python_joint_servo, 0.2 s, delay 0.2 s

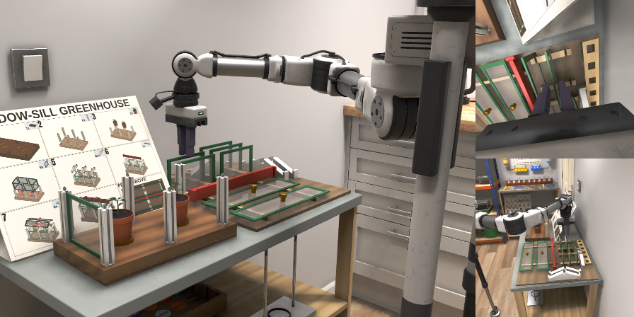R joints 39 96 -87 87 95 -93 -42, 807 42 120, 0 0 -100, 100 -1 0, 18. Torso joints 604. Base. Camera -202 957 446, 65 -72 -25, -74 -67 1
arm.servo_j([0.689, 1.668, -1.524, 1.518, 1.662, -1.622, -0.725])
arm.gripper.move(0.018)
torso.move(0.604)
base.move(0.000, 0.000, 0.000)

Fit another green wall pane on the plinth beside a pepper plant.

arm.servo_j([0.693, 1.637, -1.572, 1.534, 1.630, -1.567, -0.717])
torso.move(0.603)
